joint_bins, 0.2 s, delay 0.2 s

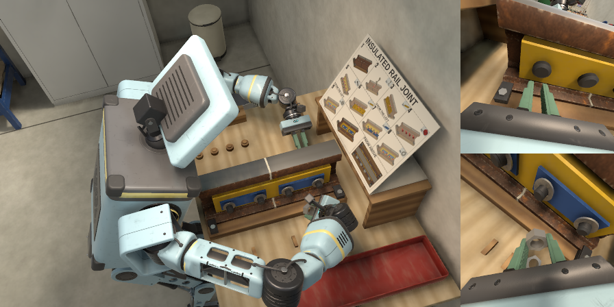R joints 119 40 -112 84 -42 59 -122, 526 -142 81, -20 62 -76, 62 68 40, 35. L joints 91 39 -75 76 -44 55 -80, 582 102 95, 1 -91 -42, -100 -2 1, 16. Torso joints 409. Base. Camera 252 -766 1316, 4 61 -79, 97 -22 -12

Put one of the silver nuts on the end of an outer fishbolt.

117 132 137 122 151 125 141 48 128 128 128 128 128 128 128 36 128 128 128 128
